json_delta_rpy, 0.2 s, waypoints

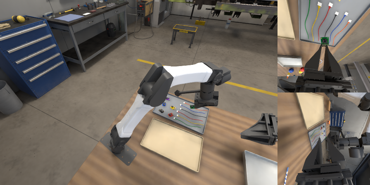R 355 -131 170, -17 90 -40, -20 37 91, 19. L 455 78 105, 19 -21 -96, 95 29 13, 13. Camera -95 50 649, 57 43 -70, 61 -80 0

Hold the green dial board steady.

{"right": {"position": {"x": -1.6, "y": -1.2, "z": 0.0}, "rotation": {"roll": 0.1, "pitch": 0.7, "yaw": 0.4}}, "left": {"position": {"x": -25.7, "y": -32.2, "z": 10.0}, "rotation": {"roll": 1.3, "pitch": -3.2, "yaw": -20.5}, "grip": 0.13}}
